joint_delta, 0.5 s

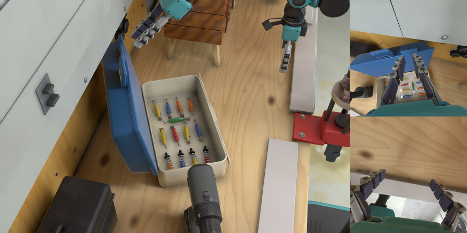R joints 0 32 150 0 90 0, 485 -179 62, 0 0 -100, 0 -100 0, 116. L joints -10 49 94 -30 55 45, 882 135 331, 64 30 -71, 42 -91 0, 22. Torso joints 458. Camera 577 949 1004, 17 -64 -75, -97 -24 -2

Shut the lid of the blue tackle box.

L500502505478484513540
